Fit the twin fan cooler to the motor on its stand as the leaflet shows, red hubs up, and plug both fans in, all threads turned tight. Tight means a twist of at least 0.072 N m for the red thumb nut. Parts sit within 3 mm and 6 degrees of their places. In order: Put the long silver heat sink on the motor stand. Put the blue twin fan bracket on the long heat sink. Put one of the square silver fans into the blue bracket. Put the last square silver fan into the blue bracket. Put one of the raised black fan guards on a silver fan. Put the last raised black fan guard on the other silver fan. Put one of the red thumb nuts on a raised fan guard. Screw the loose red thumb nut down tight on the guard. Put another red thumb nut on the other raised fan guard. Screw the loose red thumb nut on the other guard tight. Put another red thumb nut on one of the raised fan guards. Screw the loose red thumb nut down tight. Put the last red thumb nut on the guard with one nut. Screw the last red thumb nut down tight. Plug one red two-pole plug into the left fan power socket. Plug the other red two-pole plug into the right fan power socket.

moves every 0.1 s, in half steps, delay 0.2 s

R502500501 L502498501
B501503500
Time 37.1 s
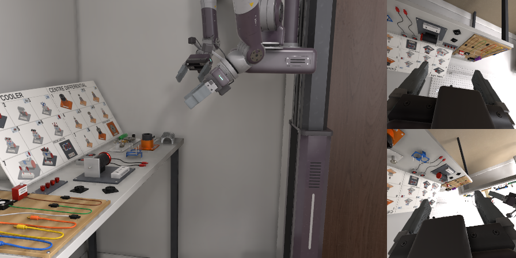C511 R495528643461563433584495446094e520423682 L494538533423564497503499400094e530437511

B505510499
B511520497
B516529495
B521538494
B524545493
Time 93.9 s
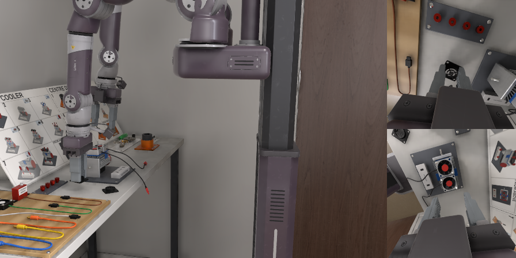C511 R426563576491600498404491526052e445439579 L415593529495600502516499599027e433469522

R524450547498522518500 L500464514503526514500
R535452564496528517500 L501456517502530516500
R544464575497532512500 L502452518501532517500
R547480578498534506500 L502452518501534517500
R545494577500534500500 L501454520499534516500
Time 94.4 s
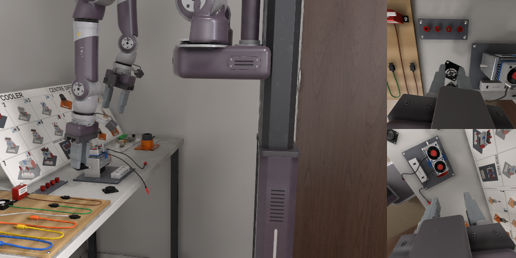C511 R432551589475597499413478545052e452427588 L414583533484599506539501592027e436460524

R546500576501536496500 L501456520500534514500
R544500572499536494500 L503458521498534513500
R545500570499536494500 L506462523495534508500
R545500570501536496500 L510470525491534499500
R544500567501536498500 L510480528489534491500
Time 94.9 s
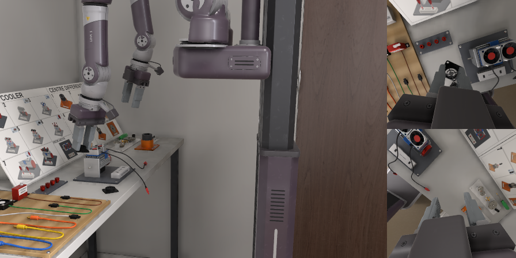C511 R444550609476597505432480570052e456424605 L415572538473596512565509575027e441449526

R539500564502536501500 L512490529487534487500
R535500556502532501500 L512498532487532487500
R526500544502526501500e512502522 L513502535489532488500e491504535
R517500528502516501500 L512504537490534489500
R510500511502508501500 L515508536490534489500
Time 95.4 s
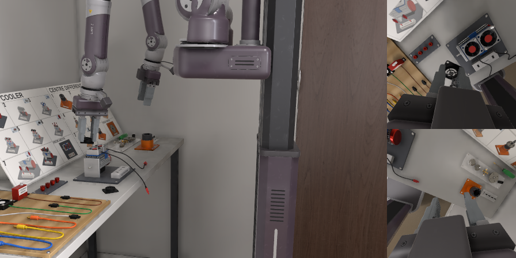C511 R454550625479597512457480588052e462424620 L418568547485599508586509550027e443445531

Re550500475 L515508536490534489500e498514537
Re604506436 L514506533490534489500
R501498498e722546368 L513508528492530490500
Re693544387 L512504522495522492500
Re636540420 L509498515498516496500
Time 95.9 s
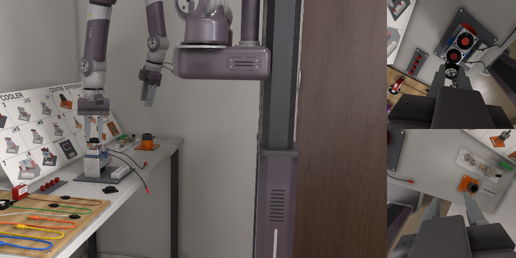C511 R455551629479597514462479590052e467425620 L421571557497600501598502519027e443448541

Re616542432
Re616542432 L496502502
R500498500e619540432
Re619540432
Re619540432
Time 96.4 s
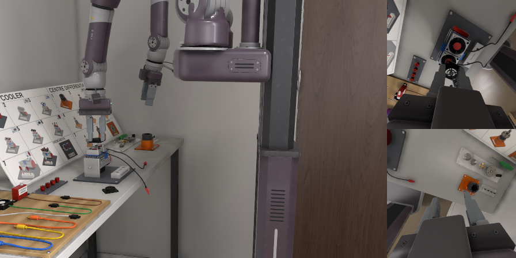C511 R455550628479597514462479590052e477425614 L421571560500600499600500510027e444450543

Re619540432
Re617542431
Re617542431
Re619540432
Re619540432 L501498496
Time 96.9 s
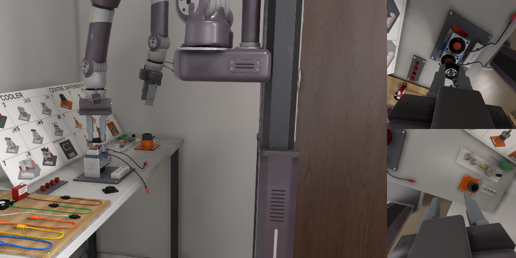C511 R456550628479597514462479590052e477425615 L422571560500600499600500510027e444450543

Re619540432
Re619540432 L502500497
Re619540432
Re619540432
Re619540432
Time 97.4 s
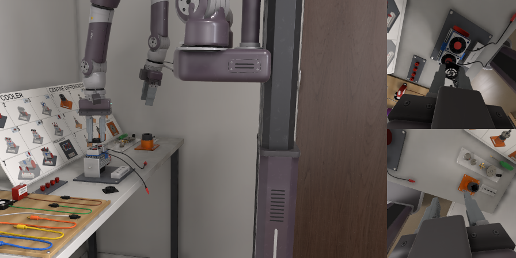C511 R456550628479597514462479590052e477425614 L422571559500600499600500510027e444450543

Re619540432
Re619540432
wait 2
L493502507
L485506516502500501500
L487506513
hold
L501504498
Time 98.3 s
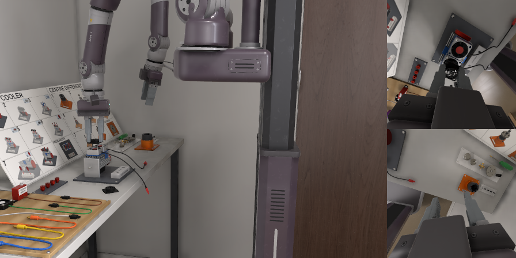C511 R455550628479597514462479590052e477425615 L419573562500600500600500510027e443452544

L504510498
hold
hold
hold
L501498498
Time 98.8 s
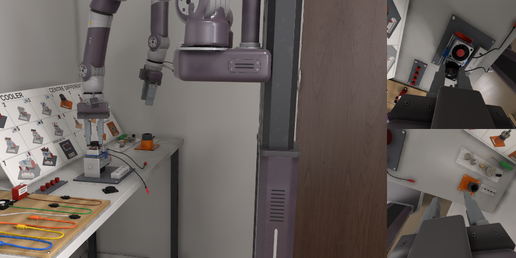C511 R455550628479597514462479590052e477425615 L419574562500600500600500510027e443454544

hold
hold
L502500497
hold
L502498497
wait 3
L501500498500498500490
hold
L502502497
